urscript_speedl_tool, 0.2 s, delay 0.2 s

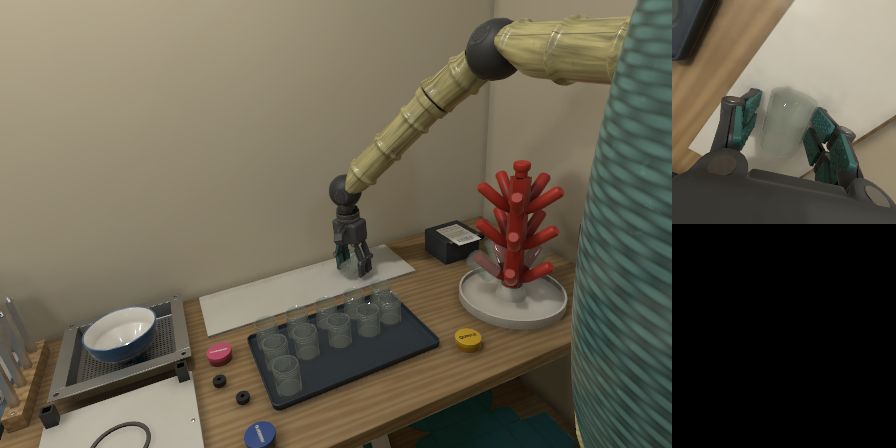R -8 635 1085, 3 100 3, -75 0 66, 66. Camera 673, -4 42 91, 100 9 0

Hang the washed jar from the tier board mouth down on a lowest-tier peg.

speedl(in_tool([0.020, 0.003, -0.007, 0.02, -0.53, 0.00]), a=5)
rq_move(105)
